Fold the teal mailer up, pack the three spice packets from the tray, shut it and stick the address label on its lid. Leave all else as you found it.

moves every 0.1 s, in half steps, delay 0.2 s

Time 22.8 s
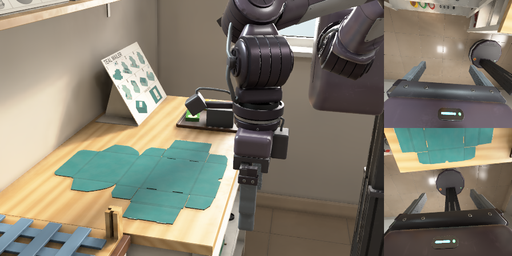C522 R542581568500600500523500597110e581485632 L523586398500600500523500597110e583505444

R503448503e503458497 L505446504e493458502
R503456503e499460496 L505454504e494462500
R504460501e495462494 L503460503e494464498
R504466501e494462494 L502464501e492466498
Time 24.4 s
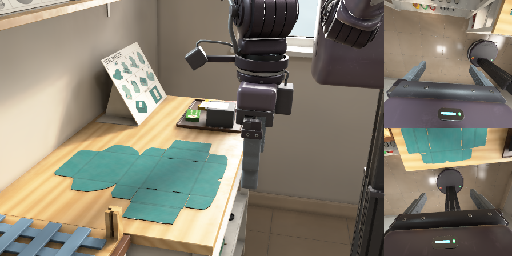C522 R542565568500600500523500597110e581467632 L523572398500600501520499598110e584489442

L495542503505486504500e501542475
L489550507505484506500e500550473
L483556514505484506500e498556472
L474562521505484504500e492564472
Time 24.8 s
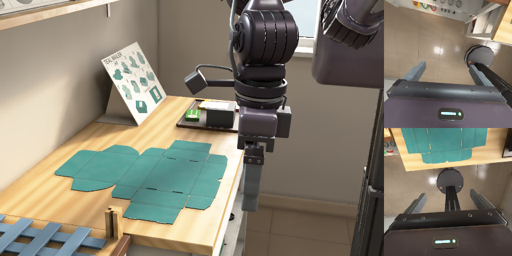C522 R542565568500600500523500597110e581467632 L521582398496600504509496599110e585498437

L466564529505482504500e485568474
R503500503 L453564537505484504500e477572478
L441558547505486506500e467572483
L430552558503486505500e461570490
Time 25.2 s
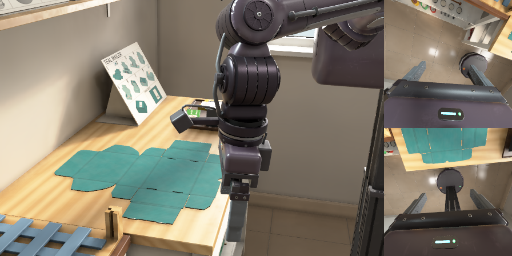C522 R542565568500600500523500597110e581467632 L514594403493600507498493600110e584509432

L420544569501486504500e451572495
L408530578500490506500e441566502
L397514587499492510500
L390504604497494510500
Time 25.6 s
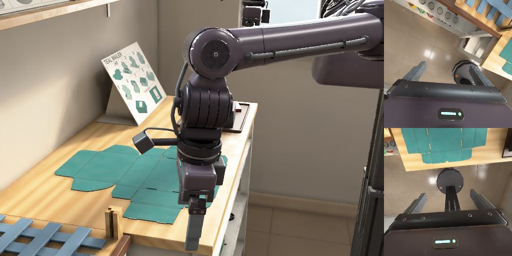C522 R542565568500600500523500597110e581467632 L493606418488599508487490599110e573527430

L386498630499500510500e411544531
Re492498493 L392498657503506511500e408526540
L407498676503512509500e410514547
L427498687505516506500e411510556
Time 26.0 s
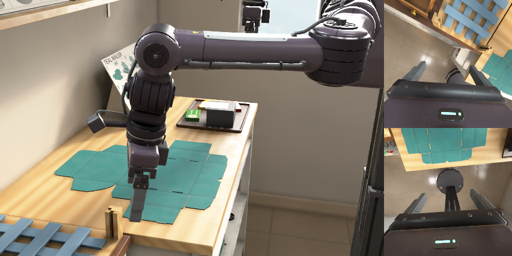C522 R542565568500600500523500597110e581467632 L468607446481598508487489599110e555536437

L441490687506518506500e416506562
L456484681504518508500e428502563
L469480671501518509500e431494566
L480478657501516509500e440488565
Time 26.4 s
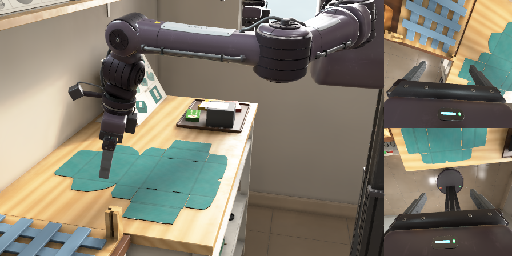C522 R542565568500600500523500597110e581467632 L453606488478596514501486599110e536537449

L488474645501514509500e446484565
L495472630500514508500e456480561
L500474613500512508500e461480557
L505476598498510506500e471480554
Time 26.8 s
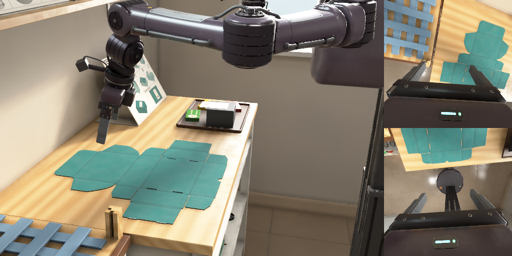C522 R542565568500600500523500597110e581467632 L449601520474595517513486598110e525534463

L508480582498510506500e477482545
L509482566498508506500e481486540
L509484551498506506500e485486533
L508488536
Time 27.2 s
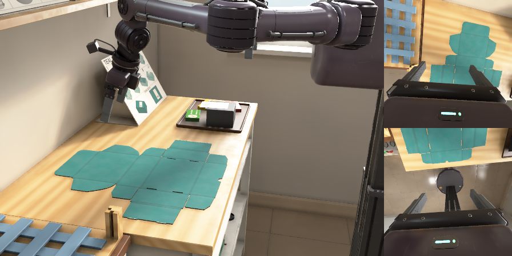C522 R542565568500600500523500597110e581467632 L449597539471594517521489597110e520530472

L506494521499502502500
hold
hold
hold
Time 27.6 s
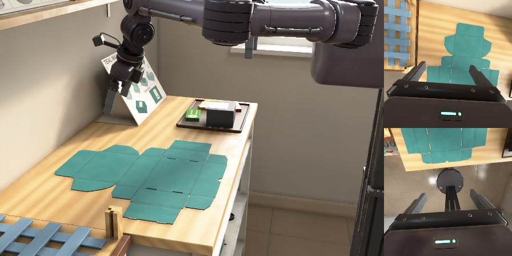C522 R542565568500600500523500597110e581467632 L450595544469594517523490597110e518528475

hold
hold
L506498502
L508498502
hold
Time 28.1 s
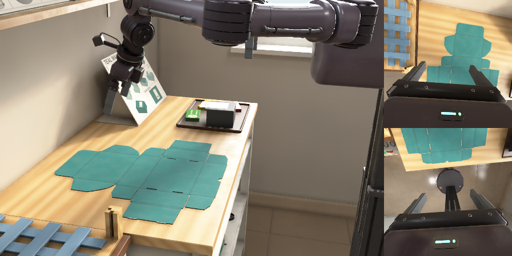C522 R542565568500600500523500597110e581467632 L450595544469594517523490597110e519528475

hold
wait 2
R501498498500504500500
R499498496497508501500
R496498492495512503500
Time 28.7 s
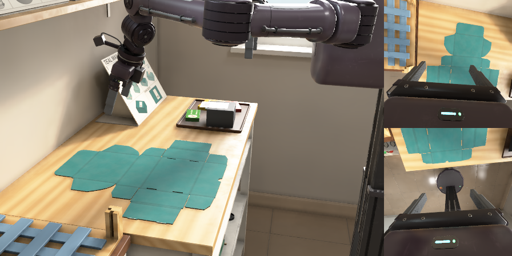C522 R542565568500600500524500597110e581467631 L450595544469594517523490597110e519528475

R492498491493516502500
R491496489493520502500
R488496486491524501500
R485496483489528501500
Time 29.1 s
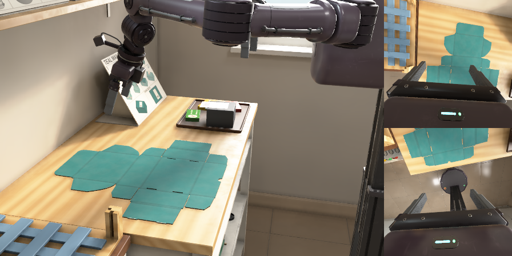C522 R540564565498600496536504593110e579469633 L450595544469594517523490597110e519528475

R481494479489534501500
R477492478487538502500
R477492478485542502500
R474492477484546499500
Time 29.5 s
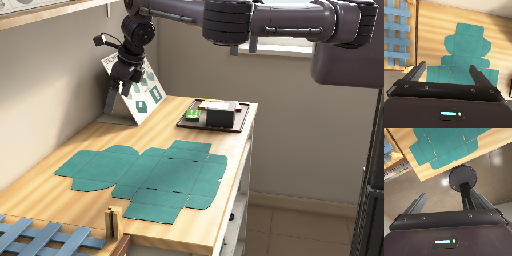C522 R535563560496599488558512580110e575471635 L450595544469594517523490597110e519528475

R470490476482550497500
R465490477480554496500
R463488478478558495500e469534520
R460488479475562492500
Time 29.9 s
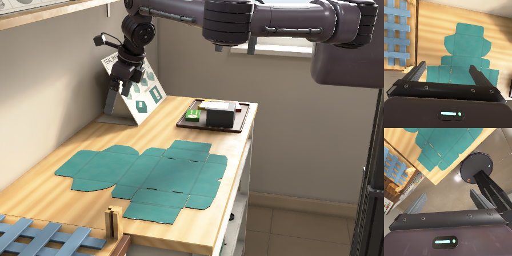C522 R528561555491597477584519550110e570476637 L450595544469594517523490597110e519528475

R457490482474566488500
R452488485473568485500
R449488488473570485500
R448490492472574483500
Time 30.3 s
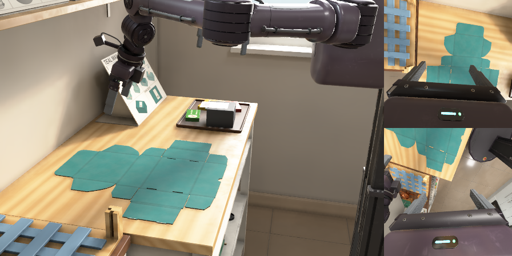C522 R517559550485592465599515499110e564484642 L450595544469594517523490597110e519528475

R446494498469576478500
R442496503468578475500e472554523
R440498511467580473500
R438502516467582471500
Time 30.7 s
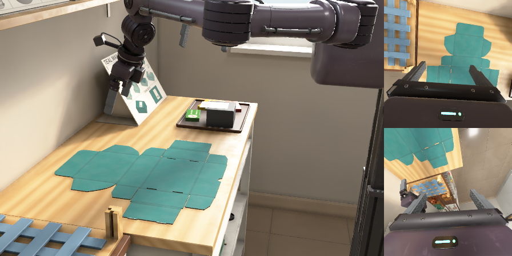C522 R504558549477586456582492443110e558494646 L450595544469594517523490597110e519528475

R438506523466582468500
R439512529464584468500
R439518535465584466500
R441522542463584465500
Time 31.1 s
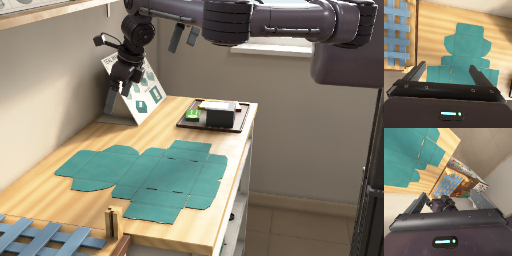C522 R489560553467581451526458413110e554505650 L450595544469594517523490597110e519528475

R443528547463584465500e489562515
R448536553463584463500
R450542560465584464500
R455546563465584466500
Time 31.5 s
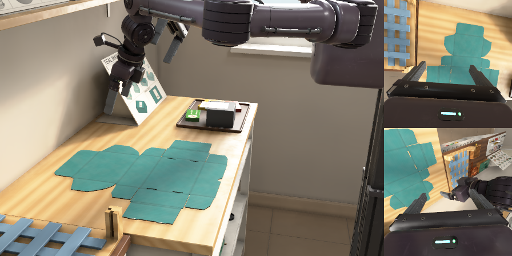C522 R476566564459578453458438434110e552517653 L450595544469594517523490597110e519528475

R461552565465582466500
R466556569467580466500
R472560569468580467500
R480564571470578470500
